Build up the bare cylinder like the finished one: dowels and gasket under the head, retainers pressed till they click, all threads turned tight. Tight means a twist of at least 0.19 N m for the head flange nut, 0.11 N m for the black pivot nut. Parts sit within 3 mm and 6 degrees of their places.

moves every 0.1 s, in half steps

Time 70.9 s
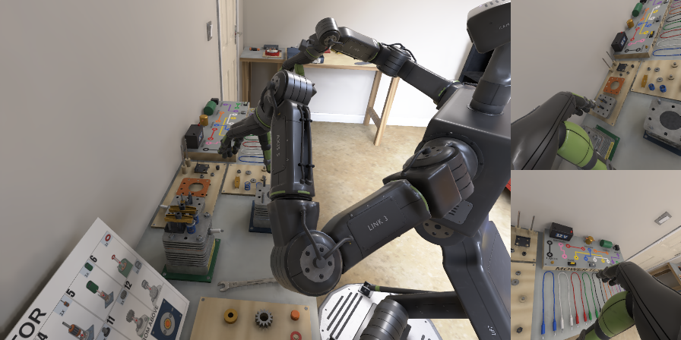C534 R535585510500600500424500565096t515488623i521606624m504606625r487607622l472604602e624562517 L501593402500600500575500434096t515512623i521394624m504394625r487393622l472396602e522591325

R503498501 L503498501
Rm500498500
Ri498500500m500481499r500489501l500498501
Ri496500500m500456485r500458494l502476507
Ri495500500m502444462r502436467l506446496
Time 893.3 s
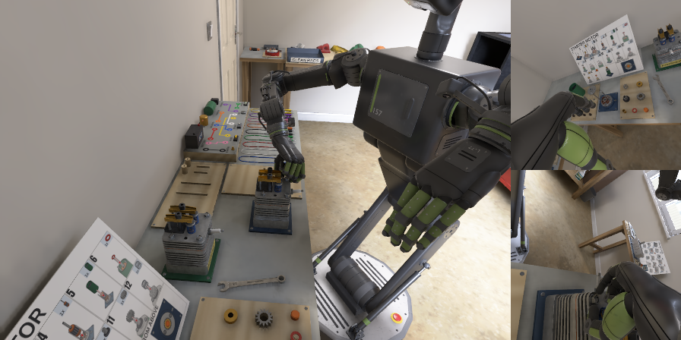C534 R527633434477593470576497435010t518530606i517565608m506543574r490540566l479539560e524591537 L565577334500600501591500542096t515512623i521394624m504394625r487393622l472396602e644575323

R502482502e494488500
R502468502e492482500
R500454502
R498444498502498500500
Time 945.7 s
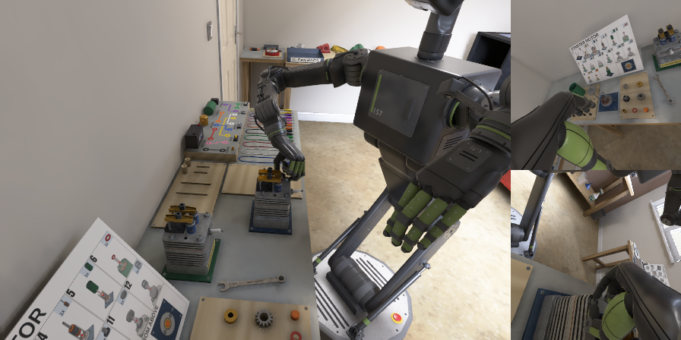C534 R529632434482591462588497452004t518531606i519556609m506544574r490540566l478539559e521586535 L565577334500600501591500542096t515512623i521394624m504394625r487393622l472396602e644575323

Rt504530481i506475477r500500497
R496502502500508500500t505532477i507472473m500500497l501500497
R494502500500516500500t505531476i507471473m500500497r500500497l500500498
R494502498500520502500m500500497r500500497l500500498
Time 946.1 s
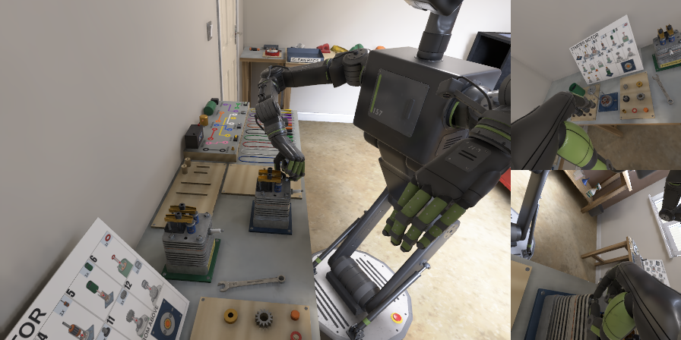C534 R528632434481591464585497447001t516535607i518558609m506544571r490540563l479539556e521586536 L565577335500600501591500542096t515512623i521394624m504394625r487393622l472396602e644575323

R494502496500522502500i508470473m500500497r500500497l500500498
R492502494498522502500m500500497r500500497l500501498
R490502494498520502500
R490502492500522500500m500500497r500501497l500501498
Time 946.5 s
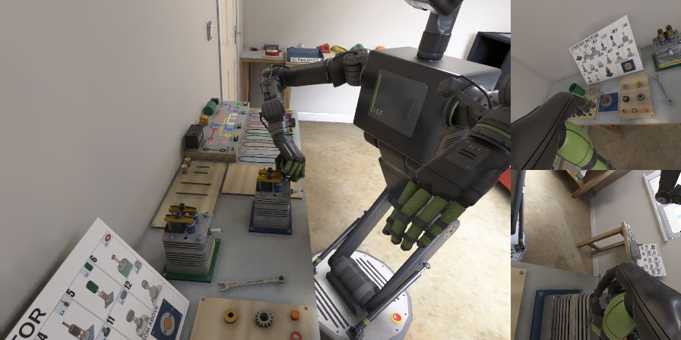C534 R528632434475591467576497435001t516536606i519559608m506544567r491540560l479540554e522586538 L566577335500600501591500542096t515512623i521394624m504394625r487393622l472396602e644575323

R488502492500522500500i507469475m500500497l500501498
R488500492498514502500
Rm500501498r499501499l500501498
hold
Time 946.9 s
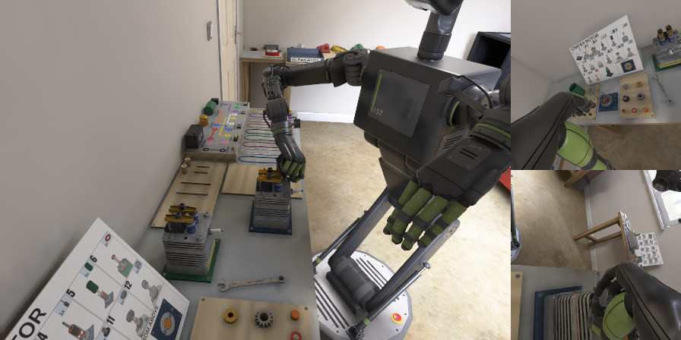C534 R528632434472591469569497428001t516536606i519559608m506545564r490541557l478542551e523586539 L566577335500600501591500542096t515512623i521394624m504394625r487393622l472396602e644575323

hold
R492502494t504516490i503482490
R494502496t499500500i500499500m500499501r501500500l500500501
R494502498t500498500i500502500
R496502498t500496500i500505500
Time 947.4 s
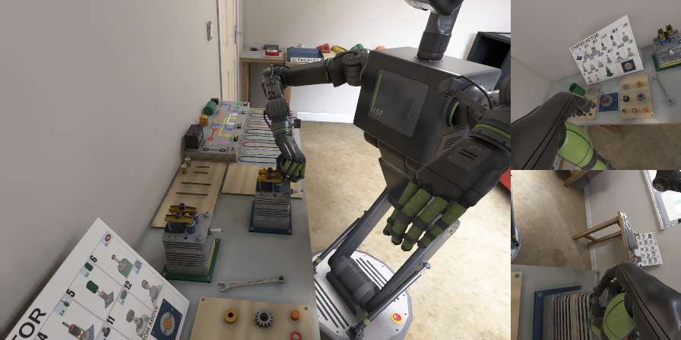C534 R527632434472591469569497428003t515534606i519559608m507544564r491541557l478542552e523586539 L565577335500600501591500542096t515512623i521394624m504394625r487393622l472396602e644575323

Rt501493501i499507500m500500502r500499502l501499502
Rt502495500i499505500m500500506r499499505l501498504
R502498504t502498500m500499507r499499506l501498506
Rm500500506r499500505
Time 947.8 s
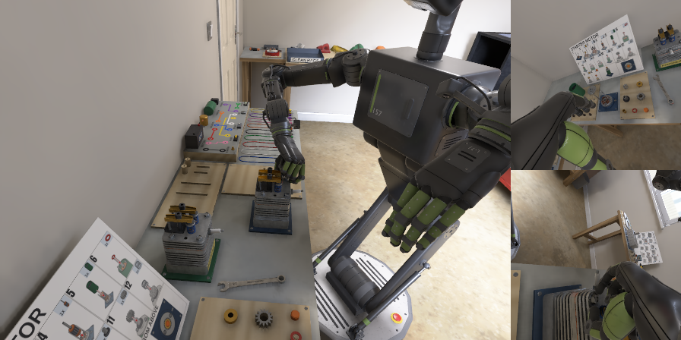C534 R527633434472591469569497427011t517529606i518565607m507544569r490540561l478540556e523586539 L565577334500600501591500542096t515512623i521394624m504394625r487393622l472396602e644575323

Ri499500500m500500504r500500504l500499503
Rm500500503l500500502
Ri500499500
Rl501500501
Rr500500501
hold
R502496502
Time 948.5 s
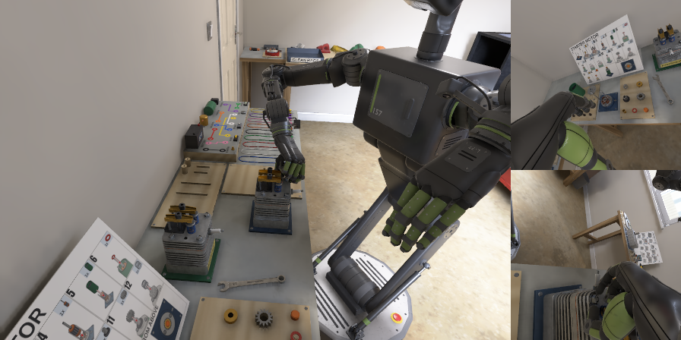C534 R527633434471591469569497427010t517529606i518565608m507543574r490540566l479539560e523586540 L565577334500600501591500542096t515512623i521394624m504394625r487393622l472396602e644575323

R502484502
R500468502
R500454500
R498446498504498498500e486474488
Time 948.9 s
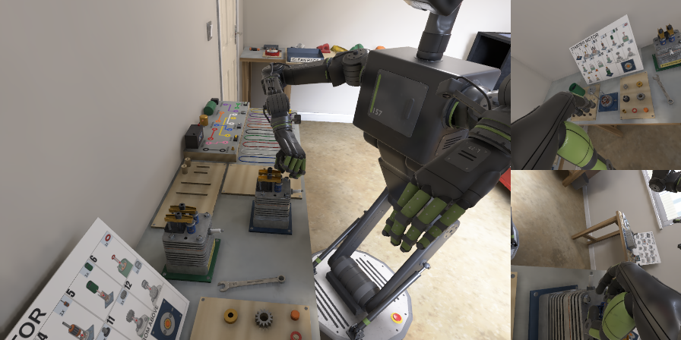C534 R527627434471591469569497427010t517529606i518564608m507543574r490540566l479539560e523584540 L565577335500600501591500542096t515512623i521394624m504394625r487393622l472396602e644575323

R483446485516484491500e466472453
R467454469530468485500e449472408
R459462457537460481500e448478376
R456470453539456479500e457478355
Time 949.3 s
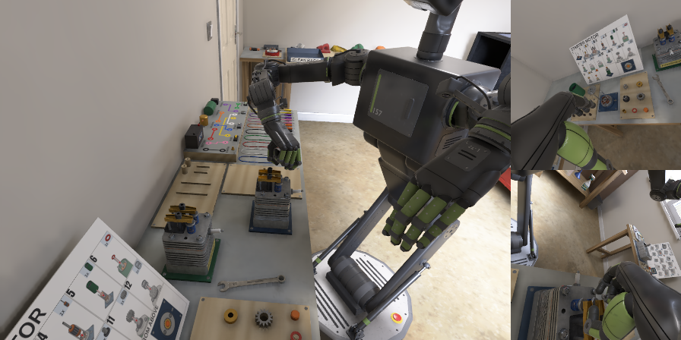C534 R521617428485597483582502442010t517529606i518564608m507543574r490540566l479539560e513578522 L565577335500600501591500542096t515512623i521394624m504394625r487393622l472396602e644575323

R461476455539458479500e471472349
R463480459537460481500
R465494465533464483500
R469512469530468485500
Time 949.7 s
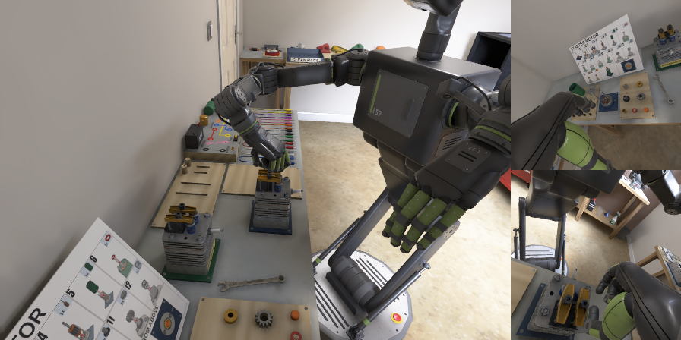C534 R513614419502600509596500471010t517529606i518564608m507543574r490540566l479539560e510572489 L565577334500600501591500542096t515512623i521394624m504394625r487393622l472396602e644575323

R473528477524474489500
R484548489516486495500
R494560500506496500500
R498554506
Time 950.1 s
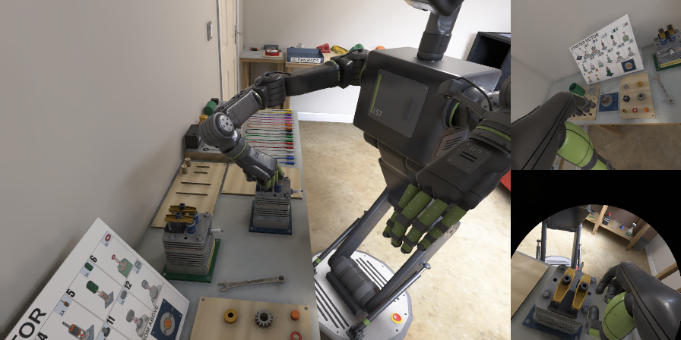C534 R510623416506597521599497483010t517529606i518564608m507543574r490540566l479539560e515575473 L565577334500600501591500542096t515512623i521394624m504394625r487393622l472396602e644575323

R500536506
R502516504
hold
hold
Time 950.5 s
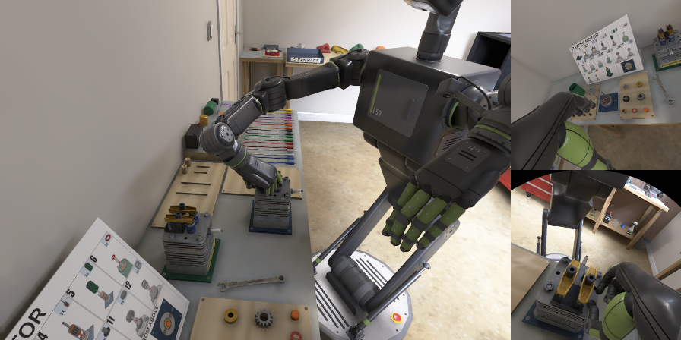C534 R510628416506598521599498483010t517529606i518564608m507543574r490540566l479539560e515578473 L565577334500600501591500542096t515512623i521394624m504394625r487393622l472396602e644575323

hold
R500504504
R500512504
R502516504
